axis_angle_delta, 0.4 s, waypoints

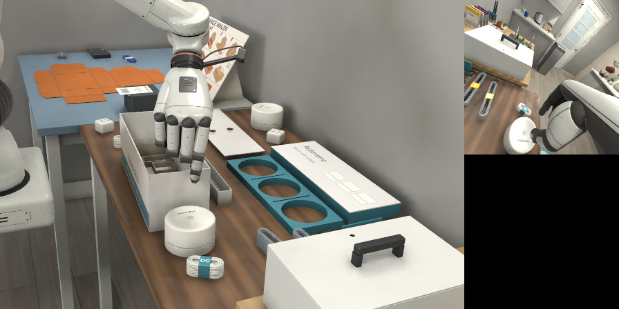R 450 -271 186, -1 -2 -100, -33 -94 3, 20, tips 21 37 177, 21 96 178, 9 61 105, -14 57 94, -30 56 84. Base. Camera 119 -1203 655, 37 84 -41, 92 -38 5

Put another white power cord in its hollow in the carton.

position: -1.2 -10.3 -9.5; rotation: 0.69 -0.30 -0.66 12.9; gripper: 2.0; thumb: 0.1 0.0 0.0; index: 0.0 -0.1 0.0; middle: 0.0 0.0 0.0; little: 0.0 0.0 0.0
base: 0.0 0.0 0.0
